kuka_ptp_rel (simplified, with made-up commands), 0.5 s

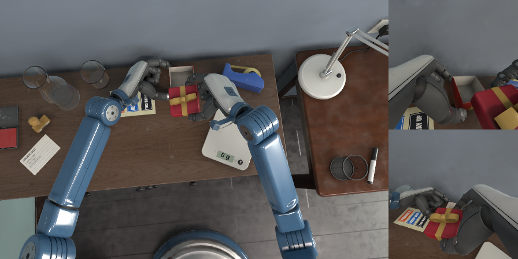R joints 29 15 -10 101 34 -76 37, 836 -139 113, 10 59 -80, 99 -12 3, 59, tips 21 14 177, 22 124 178, 9 64 89, -14 60 80, -31 60 72. L joints 56 15 -57 57 80 -36 27, 943 -82 26, -10 -75 -66, -99 13 0, 54, tips 22 -16 177, 22 -119 178, 9 -63 89, -14 -61 79, -31 -59 72. Torso joints 346. Camera 587 -93 1069, 16 -4 -99, -22 -98 0

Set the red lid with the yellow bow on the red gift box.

R: PTP_REL {A1 5.46, A2 -1.58, A3 0.62, A4 -13.17, A5 3.16, A6 8.05, A7 -5.81}
R: GRIP(43.7)
L: PTP_REL {A1 -0.02, A2 0.09, A3 -0.03, A4 0.20, A5 -0.11, A6 0.02, A7 0.17}
L: GRIP(38.8)
